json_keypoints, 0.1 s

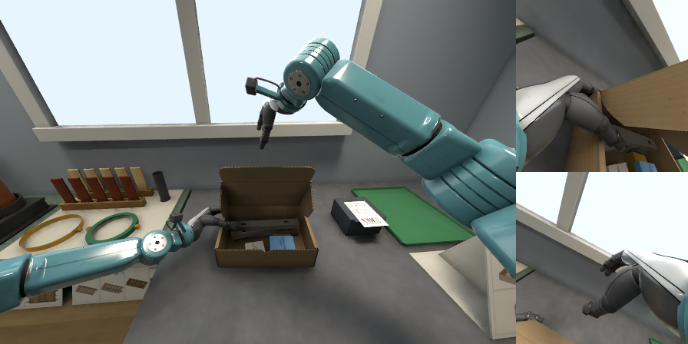R 684 -10 1120, 25 30 -92, 96 1 26, 74, tips 15 2 124, 21 92 126, 4 92 125. L 636 82 863, 18 -97 -14, -96 -20 18, 96, tips 17 9 123, 21 -100 125, 4 -106 125. Base. Head 0 29. Camera 218 0 1257, 88 0 -48, 0 -100 0
{"right": {"points": [654.6, -45.9, 1230.6, 639.0, -10.2, 1107.7, 729.8, -9.5, 1132.4], "thumb": [15.1, 2.5, 124.3], "index": [21.1, 91.7, 125.6], "middle": [4.2, 91.5, 125.2]}, "left": {"points": [614.0, 199.3, 879.8, 579.7, 70.6, 873.4, 691.3, 94.1, 852.6], "thumb": [16.6, 8.7, 122.6], "index": [20.6, -100.1, 125.5], "middle": [4.3, -105.6, 125.0]}, "base": [0.0, 0.0, 0.000], "head": [0.002, 0.499]}

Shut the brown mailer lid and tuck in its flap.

{"right": {"points": [661.7, -44.8, 1256.7, 645.4, -28.0, 1129.8, 736.9, -27.9, 1153.3], "thumb": [15.4, 2.1, 124.1], "index": [21.1, 91.9, 125.6], "middle": [4.2, 91.4, 125.2]}, "left": {"points": [612.7, 199.0, 878.7, 585.2, 72.0, 870.8, 682.4, 92.0, 853.4], "thumb": [14.7, 7.4, 122.6], "index": [20.6, -91.8, 127.1], "middle": [4.4, -105.8, 125.9]}}
